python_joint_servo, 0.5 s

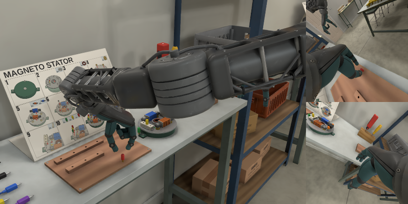R joints 82 30 -107 131 35 -89 107, 384 -30 109, 0 0 -100, 100 0 0, 86, tips 15 -4 125, 24 97 125, 6 98 125, -10 40 66. L joints 60 63 -74 64 116 -92 -118, 476 470 62, 0 0 -100, 40 92 0, 11, tips 15 -28 124, 15 -65 125, 6 -43 74, -10 -40 66. Torso joints 407. Base. Camera -139 861 529, 70 -58 -41, -63 -77 1
right.servo_j([1.430, 0.530, -1.864, 2.284, 0.609, -1.552, 1.868])
right.gripper.move(0.086)
right.move_thumb(0.015, -0.004, 0.125)
right.move_index(0.024, 0.097, 0.125)
right.move_middle(0.006, 0.098, 0.125)
right.move_ring(-0.010, 0.040, 0.066)
left.servo_j([1.052, 1.106, -1.287, 1.109, 2.030, -1.600, -2.066])
left.gripper.move(0.011)
left.move_thumb(0.015, -0.028, 0.124)
left.move_index(0.015, -0.065, 0.125)
left.move_middle(0.006, -0.043, 0.074)
left.move_ring(-0.010, -0.040, 0.066)
torso.move(0.407)
base.move(0.000, 0.000, 0.000)

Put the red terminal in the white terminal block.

right.move_thumb(0.015, -0.004, 0.124)
left.servo_j([1.039, 1.097, -1.288, 1.095, 2.027, -1.590, -2.078])
left.move_index(0.015, -0.064, 0.125)
